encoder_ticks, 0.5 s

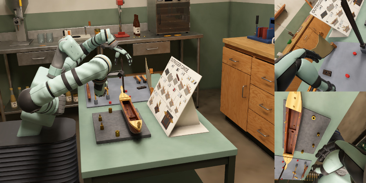R joints 100 130 -56 96 -67 134 -93, 403 -385 233, 31 93 -20, -43 -5 -90, 20, tips 13 23 105, 20 55 105, 5 56 105. L joints 127 84 -62 111 126 -98 67, 563 185 187, 1 1 -100, -92 39 -1, 73, tips 13 3 104, 20 -82 105, 6 -82 105. Torso joints 45. Base. Camera 321 -1630 626, 17 93 -32, 98 -19 -5
3185,3532,1415,3137,1282,3573,985,20,13,23,105,20,55,105,5,56,105,3496,3004,1348,3310,3481,932,2815,73,13,3,104,20,-82,105,6,-82,105,45,0,0,2048

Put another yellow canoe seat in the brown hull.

3185,3531,1415,3137,1282,3572,985,20,13,23,105,20,55,105,5,56,105,3358,3302,1411,3402,3635,1061,2452,73,13,3,104,20,-82,105,6,-81,105,45,0,0,2048
